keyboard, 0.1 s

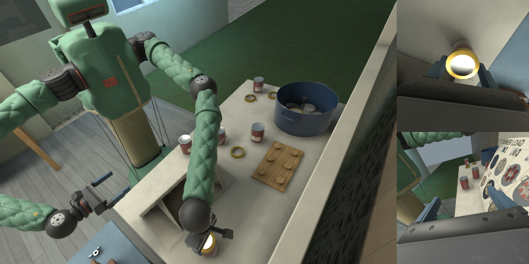R -403 630 415, 62 14 78, 78 0 -62, 110. L -82 734 224, 0 100 0, -52 0 -85, 71. Base. Camera 1621, -10 70 71, 99 14 0

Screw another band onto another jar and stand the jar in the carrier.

L> e12 x10
